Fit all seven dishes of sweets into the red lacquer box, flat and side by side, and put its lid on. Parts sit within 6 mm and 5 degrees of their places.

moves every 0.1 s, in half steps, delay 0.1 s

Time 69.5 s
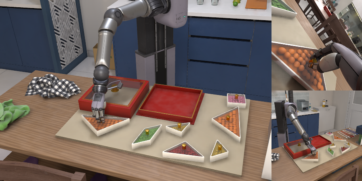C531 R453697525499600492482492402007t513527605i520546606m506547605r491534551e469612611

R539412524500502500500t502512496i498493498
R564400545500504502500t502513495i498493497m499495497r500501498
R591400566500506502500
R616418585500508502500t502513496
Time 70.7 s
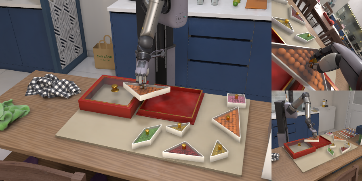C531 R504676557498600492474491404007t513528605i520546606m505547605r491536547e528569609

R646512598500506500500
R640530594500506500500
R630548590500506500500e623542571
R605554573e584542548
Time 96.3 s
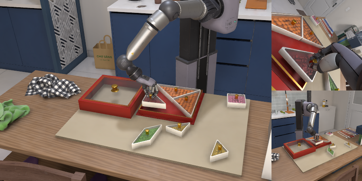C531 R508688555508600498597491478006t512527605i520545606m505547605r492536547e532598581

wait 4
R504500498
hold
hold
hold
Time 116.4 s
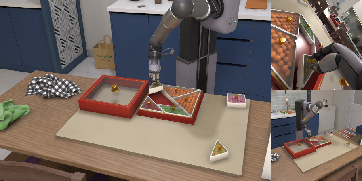C531 R516689587499600493482493402007t512526605i520545606m505545606r492536547e545593573

R504502498
R504506498i498495498m500496498
R502510498500500502500
R502516502
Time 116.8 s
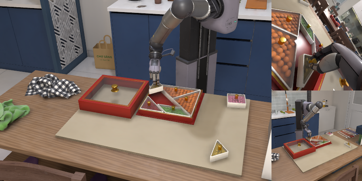C531 R517690586498600493482493402007t512526605i520545606m505545606r492536547e545593573

R502520504
R500524510
R499526514
R499526514
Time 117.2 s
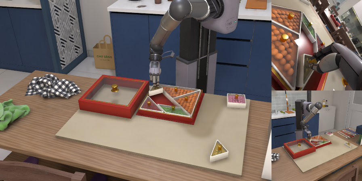C531 R516693587498600493482493402007t512526605i520545606m505546606r492536547e543595573

R500522510
R500516506
R502512504
hold
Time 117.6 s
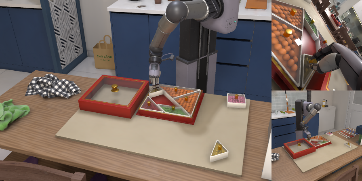C531 R516697589498600493482492402007t512526605i520545606m505546606r492536547e540598575

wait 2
R500500500t501507498i499496499m500497499
R500498500t500502500i500499500m500499500
R500496500t500499500i500501500m500501500
R500492500t500498500i500502500m500502500
R500480498t500497500i500503500m500503500
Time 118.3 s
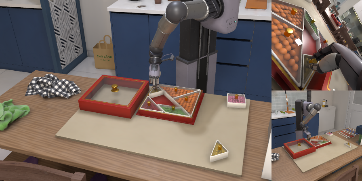C531 R516697589498600493482493402009t512525605i520546606m505546606r492536547e539598575

R498466494t500496500i500504500m500504500
R491452476498502500500t500489499i500514499m500514499r500499504
R482444451498506502500t500484499i500518499m500518499r500498505
R470454415494510502500t500490499r500498506
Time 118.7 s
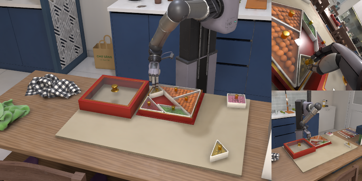C531 R515693588498600493482492402019t512520605i520552606m505552606r492536547e542596573

R463468384492514502500t500496500r500499505
R464484362490516502500e538462496
R470492351490518504500r500500502e532468497
R483496343490518504500t500501500
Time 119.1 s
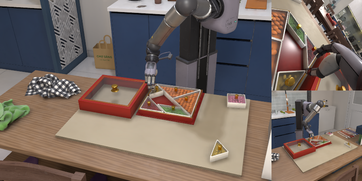C531 R510688572497599490476489404044t512511604i520567605m505567605r492534554e550589571

R495496340490520504500r500500501
R509496336488518503500
R521496335488518503500
R535498337490518504500
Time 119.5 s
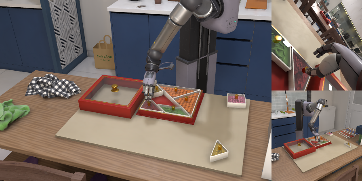C531 R508688547494599485466484407043t512511604i520567605m505567605r492534555e555586571

R547498338490518504500
R563500343490520506500
R577500345490518506500
R593502352490518506500
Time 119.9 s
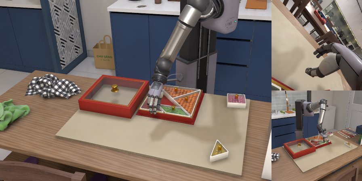C531 R513688521490597480458478412043t512511604i520567605m505567605r492534555e562588567

R604504358490518504500
R620506369490518504500
R631506378490518504500
R647508388490518506500
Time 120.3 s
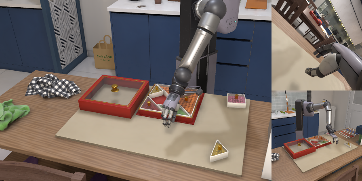C531 R528688498485596477450472418043t512511604i520567605m505567605r492534555e579596562

R659508399490518506500
R668508415490516504500
R669510431492514504500
R646510452494510502500
